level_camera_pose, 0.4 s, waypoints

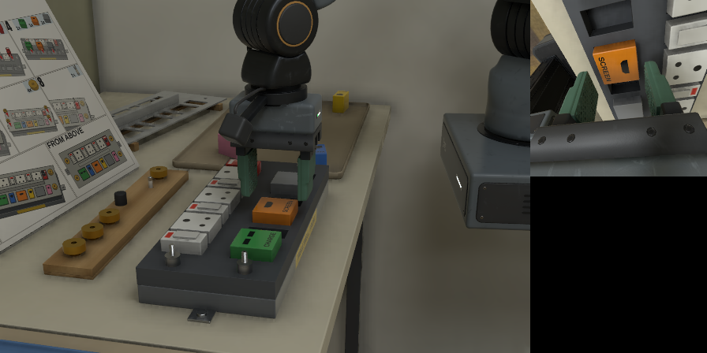R 10 301 782, 0 100 0, -97 1 25, 56. Base. Camera 381, 0 35 94, 100 1 0
R503575445500600500403501525056 B500500500

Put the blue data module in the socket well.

R510571472501600500425501567056
